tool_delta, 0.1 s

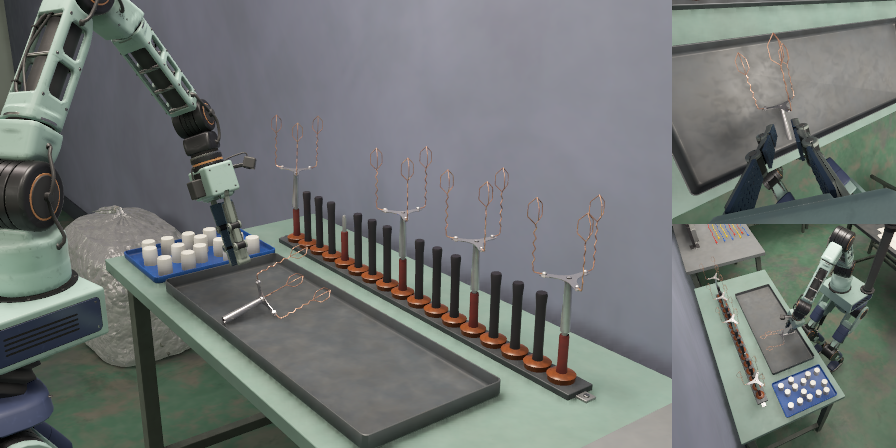R -208 568 1513, 28 93 -23, 50 -35 -79, 28. Base. Camera 696, -1 32 95, 100 2 0

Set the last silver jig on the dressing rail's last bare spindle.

R497497512501498500500
